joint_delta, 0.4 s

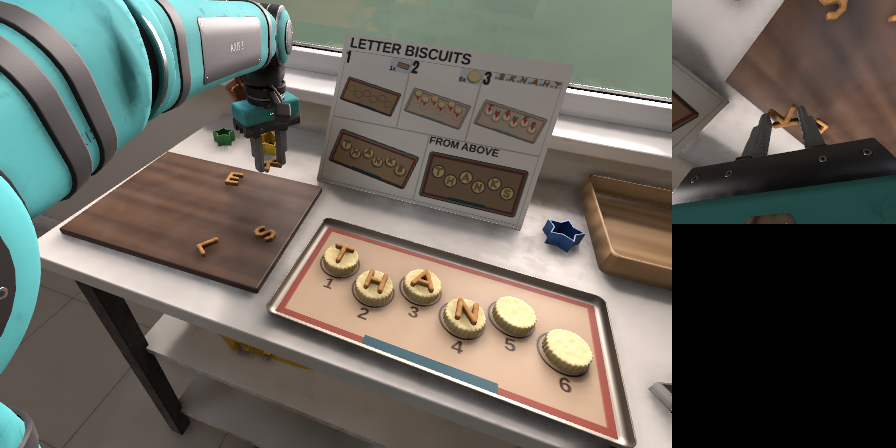R joints -11 10 90 0 80 -47, 751 135 77, 0 1 -100, -85 53 1, 37. Camera 204 -164 448, 73 21 -65, 32 -95 4

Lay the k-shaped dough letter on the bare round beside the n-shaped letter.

R508495499498508485497
